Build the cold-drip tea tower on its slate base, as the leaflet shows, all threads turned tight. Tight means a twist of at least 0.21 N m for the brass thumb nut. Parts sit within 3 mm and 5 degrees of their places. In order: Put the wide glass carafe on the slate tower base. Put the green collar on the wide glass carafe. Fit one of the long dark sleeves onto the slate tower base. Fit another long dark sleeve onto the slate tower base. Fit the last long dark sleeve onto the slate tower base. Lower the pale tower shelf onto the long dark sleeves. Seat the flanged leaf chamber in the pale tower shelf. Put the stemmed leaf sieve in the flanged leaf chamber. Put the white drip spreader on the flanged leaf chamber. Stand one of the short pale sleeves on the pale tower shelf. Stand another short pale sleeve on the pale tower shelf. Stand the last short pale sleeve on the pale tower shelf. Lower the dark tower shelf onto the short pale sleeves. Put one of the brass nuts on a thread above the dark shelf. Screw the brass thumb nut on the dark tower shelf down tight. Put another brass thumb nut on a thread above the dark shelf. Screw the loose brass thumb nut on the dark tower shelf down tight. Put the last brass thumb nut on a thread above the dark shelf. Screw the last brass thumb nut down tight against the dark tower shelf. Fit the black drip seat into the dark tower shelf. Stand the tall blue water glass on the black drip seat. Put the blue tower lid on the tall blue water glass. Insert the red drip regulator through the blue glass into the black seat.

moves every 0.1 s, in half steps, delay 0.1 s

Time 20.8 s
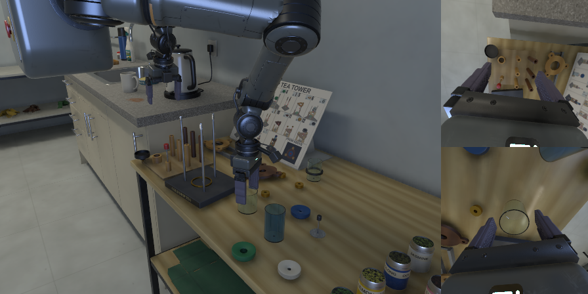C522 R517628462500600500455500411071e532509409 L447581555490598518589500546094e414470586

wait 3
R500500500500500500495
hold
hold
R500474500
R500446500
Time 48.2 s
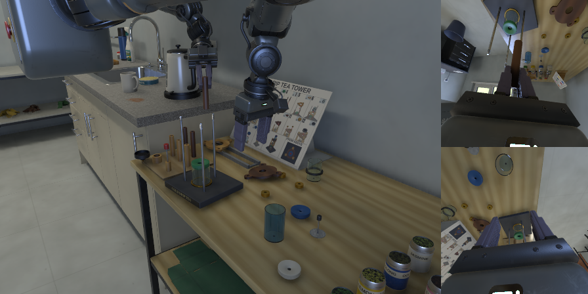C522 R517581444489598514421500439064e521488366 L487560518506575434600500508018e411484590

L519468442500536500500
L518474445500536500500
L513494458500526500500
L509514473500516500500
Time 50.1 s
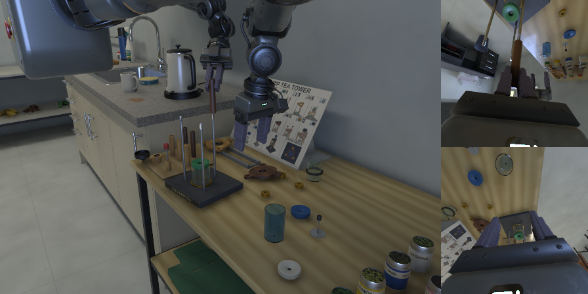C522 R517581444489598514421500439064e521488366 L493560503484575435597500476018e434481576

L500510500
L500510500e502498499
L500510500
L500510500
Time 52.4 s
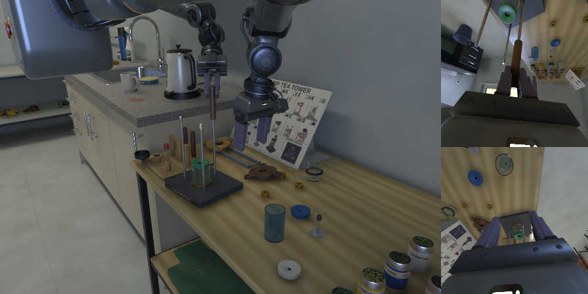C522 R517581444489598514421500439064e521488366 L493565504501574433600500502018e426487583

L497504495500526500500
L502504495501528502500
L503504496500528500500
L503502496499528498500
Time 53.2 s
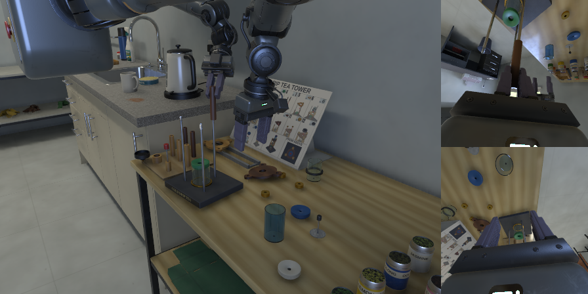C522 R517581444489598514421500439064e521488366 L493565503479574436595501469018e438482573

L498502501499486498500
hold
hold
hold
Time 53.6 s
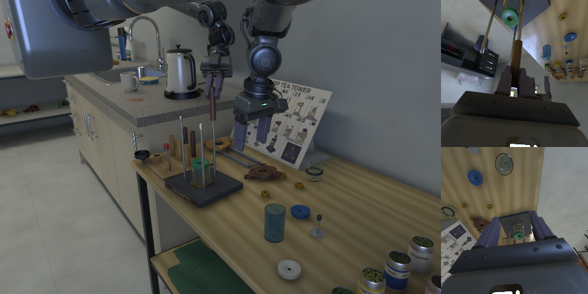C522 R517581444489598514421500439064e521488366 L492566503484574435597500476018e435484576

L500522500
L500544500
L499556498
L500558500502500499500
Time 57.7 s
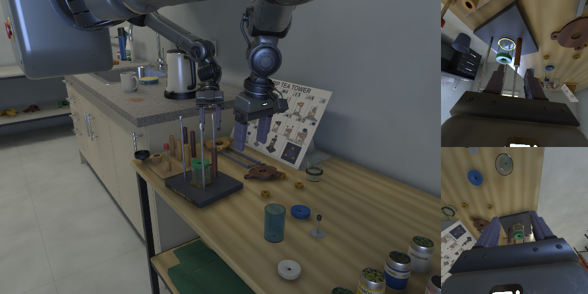C522 R517581444489598514421500439064e521488366 L489597521503575434600500505043e424503584

L482494527499464498500e429504532
L478494528500464500500e423508529
L476494529500464500500e423506524
L476494534500464500500e427502520
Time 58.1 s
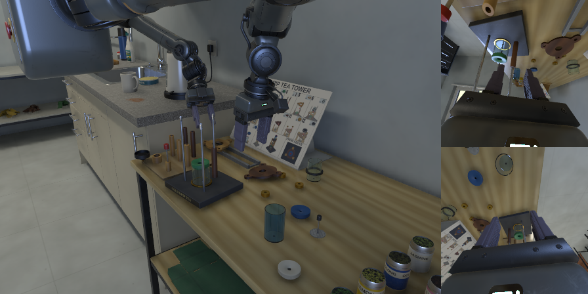C522 R517581444489598514421500439064e521488366 L485595527523575438593500536043e404505593

L475494536500462500500e426502516
L472494538500462500500e424502512
L469494537500464500500e422502509
L470494539499464498500e427500504
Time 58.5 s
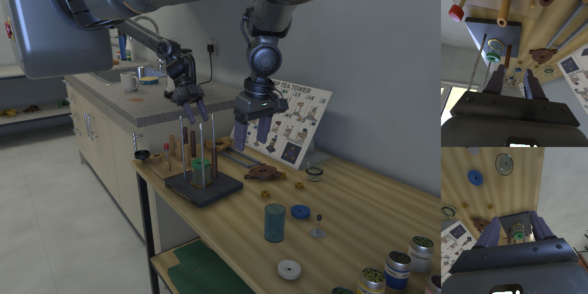C522 R517581444489598514421500439064e521488366 L479594535540575448579500561043e387505596

L470494539499464498500
L468496540500464500500
L468496540500464500500
L469494542500464500500
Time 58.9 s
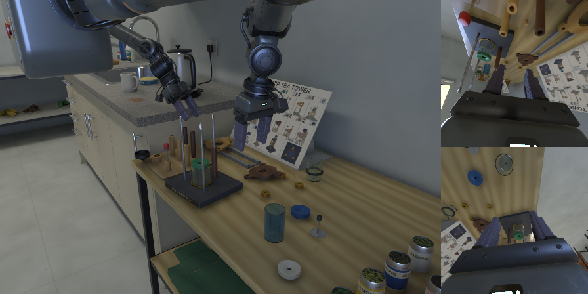C522 R517581444489598514421500439064e521488366 L472593544553575461560500580043e371504595

L467494543500464500500
L466494541500464500500
L468496540500464500500
L472500538500464500500
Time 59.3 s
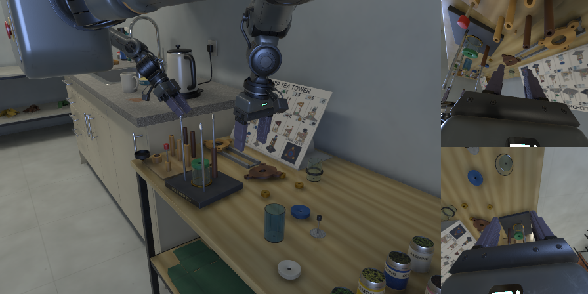C522 R517581444489598514421500439064e521488366 L464591554562575477535500594043e357503593

L473504535502464499500
L475506532502464499500
L477512531500464500500
L476520529500470500500
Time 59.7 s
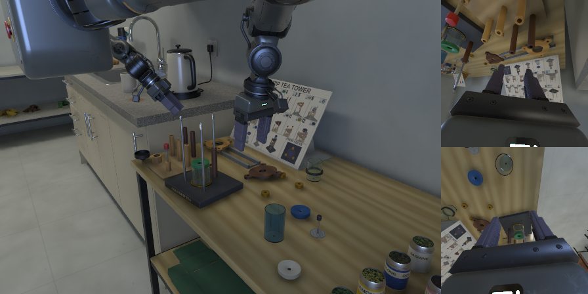C522 R517581444489598514421500439064e521488366 L459592561566575495508499600043e350503590

L476534527500480500500
L480552523500490500500
L485558516
L493546508
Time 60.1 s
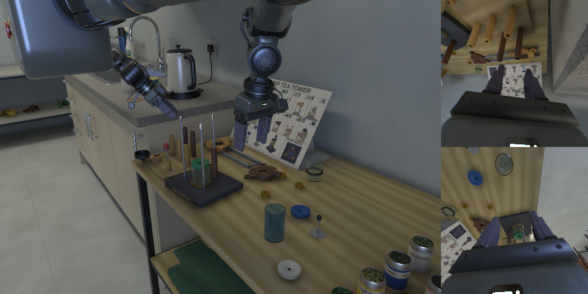C522 R517581444489598514421500439064e521488366 L454601567566575504495499600043e351506590

L498528501
L500516500e512500506
L500508500
hold
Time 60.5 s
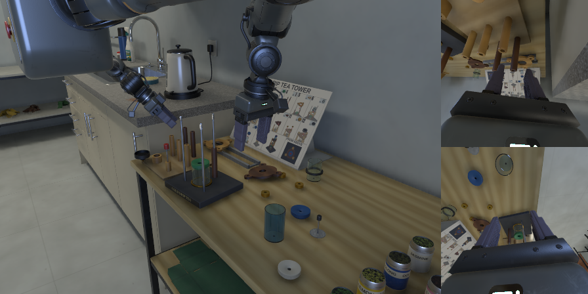C522 R517581444489598514421500439064e521488366 L453607567566575504495499600043e353507591

hold
hold
L500500500
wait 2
L513518500
L528534502499500498500
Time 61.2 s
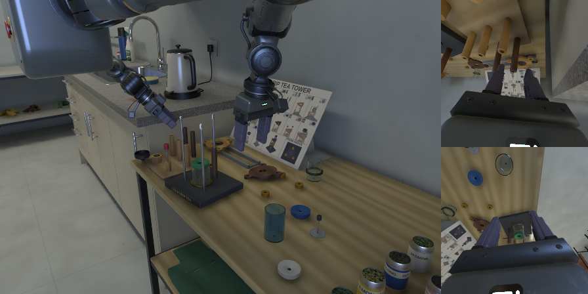C522 R517581444489598514421500439064e521488366 L454608567566575504495499600043e355508591

L536538500
L533536500
L530534501
L526528503
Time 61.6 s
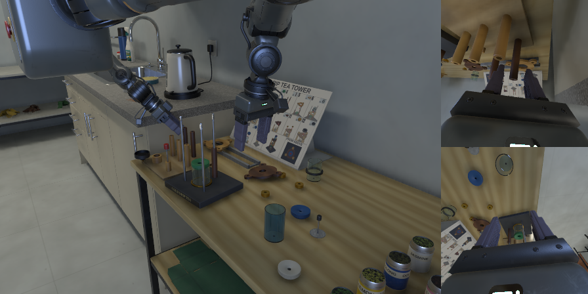C522 R517581444489598514421500439064e521488366 L460615567567574504495500600043e363513592

L516516501
hold
hold
L498500501500500500467
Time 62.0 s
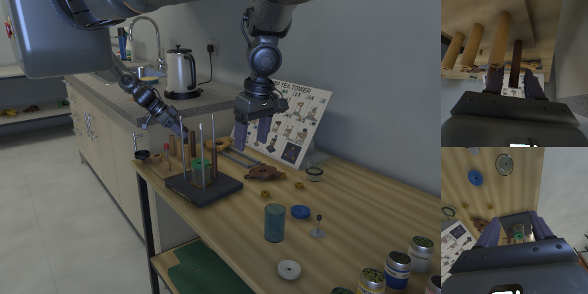C522 R517581444489598514421500439064e521488366 L464619568567574504495500600043e368515593

L500500500
hold
hold
hold
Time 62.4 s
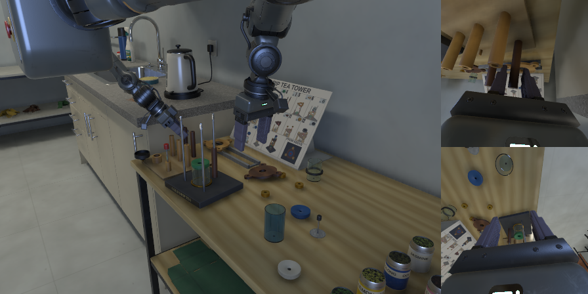C522 R517581444489598514421500439064e521488366 L464619568567574504495500600018e368515593

hold
hold
hold
L500480500
L500458500
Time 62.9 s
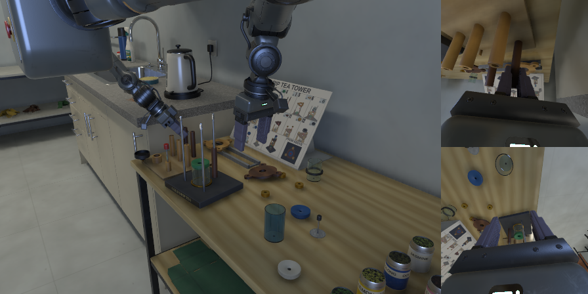C522 R517581444489598514421500439064e521488366 L464618568567574504495500600017e367515593

L500450500
L500448500e479472502
L501446497e480472501
L501446497
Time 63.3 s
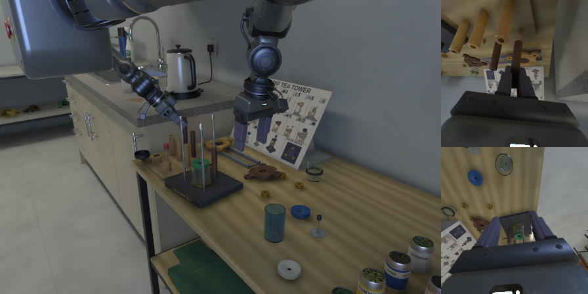C522 R517581444489598514421500439064e521488366 L464608568567574504495500600017e363510593

L501448493
L503450488
L505452482500504500500
L504452476500510500500
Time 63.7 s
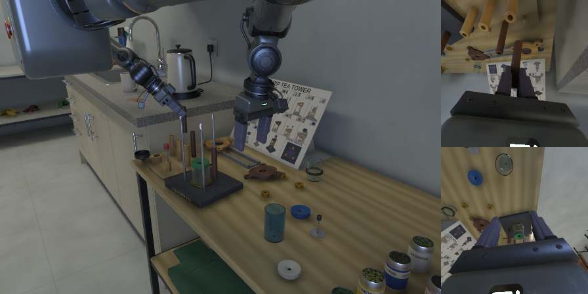C522 R517581444489598514421500439064e521488366 L464596565567574503495500600017e358506592

L503454470500520500500
L506456462500532500500
L504460454500538500500
L504462449500538500500
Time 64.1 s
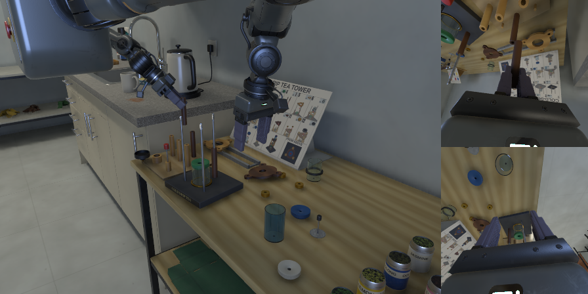C522 R517581444489598514421500439064e521488366 L465585557566574489517499598017e355502592

L506464444498536501500
L507466441498538501500
L506468439500538500500e529486510
L504468440500538500500
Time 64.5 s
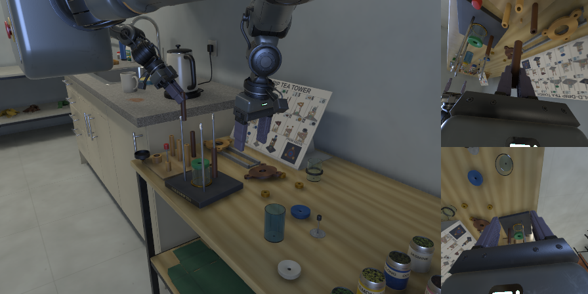C522 R517581444489598514421500439064e521488366 L466577544560574470544500590017e360500593

L504466440500538500500
L504466440500536500500
L504468440500536500500
L503468441500538500500
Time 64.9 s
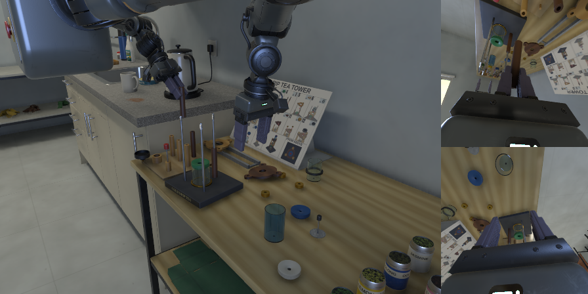C522 R517581444489598514421500439064e521488366 L467570530549574455568499573017e369497595

L503468441498538501500
L503466443498536501500
L503468443500536500500
L503468443500538500500e567474501
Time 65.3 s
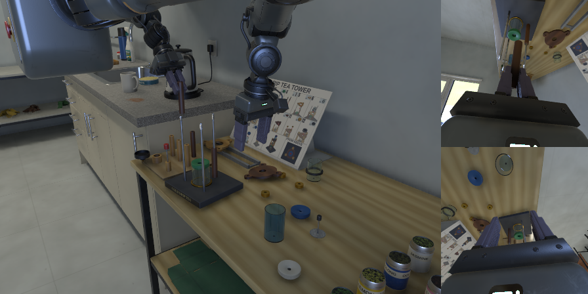C522 R517581444489598514421500439064e521488366 L467563518534574443586500551017e381494596

L502468444500538500500
L502466444500538500500
L500468445500536500500
L502474448500534500500
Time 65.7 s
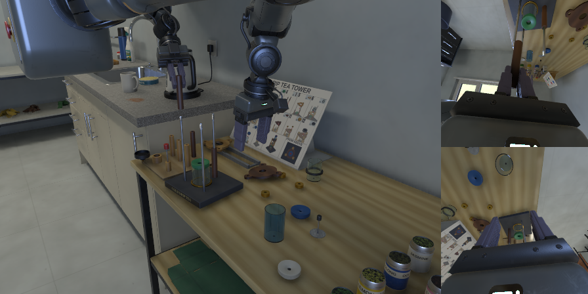C522 R517581444489598514421500439064e521488366 L468556505517575435597500525017e397489595

L500494460498528501500
L500514473498518501500
L500518487
L500512496
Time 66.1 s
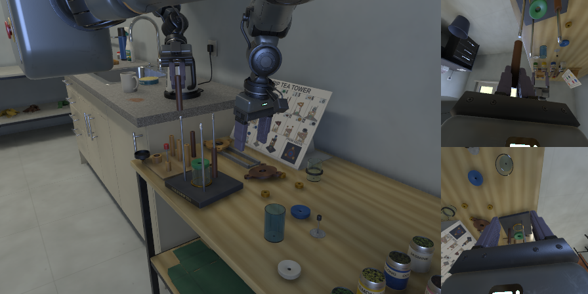C522 R517581444489598514421500439064e521488366 L468557499507574433599500510017e406489593

L500510500
L500508500
L500506500
hold
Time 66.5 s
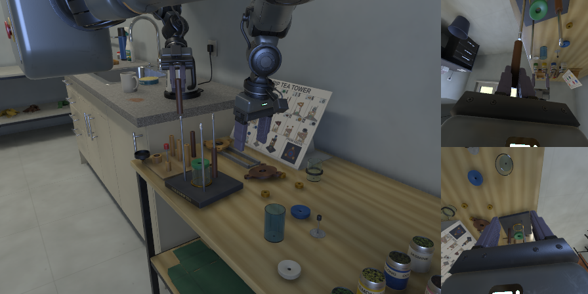C522 R517581444489598514421500439064e521488366 L468558498507574433599500511017e406490592

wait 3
L501502502
L502506504
L502508504
L501508502
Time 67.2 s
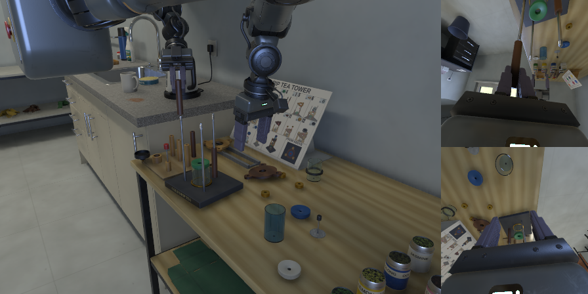C522 R517581444489598514421500439064e521488366 L468559499507574433599500511017e406490593

L500510500
L500510500
L500510500
L500510500
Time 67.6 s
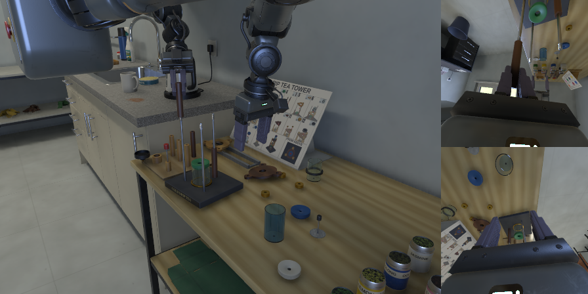C522 R517581444489598514421500439064e521488366 L468561499507574433599500511017e406492592

L500510500e503498501
L500510500
L500510500
L500510500
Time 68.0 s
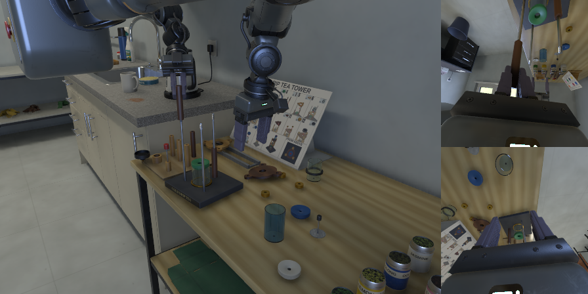C522 R517581444489598514421500439064e521488366 L468564499507574433599500511017e407492592

L500510500
L500510500
L500500500
hold
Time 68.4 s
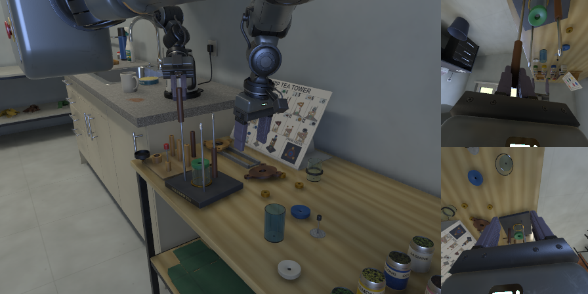C522 R517581444489598514421500439064e521488366 L468565499507574433599500510017e407493592

hold
hold
hold
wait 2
L501500502501492497500
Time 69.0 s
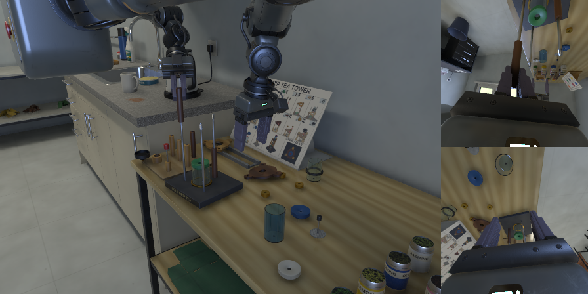C522 R517581444489598514421500439064e521488366 L468565499507574433599500511017e407493592

L504502503501484497500
L502502504500478500500
L500502504500474500500
L499502503502472499500
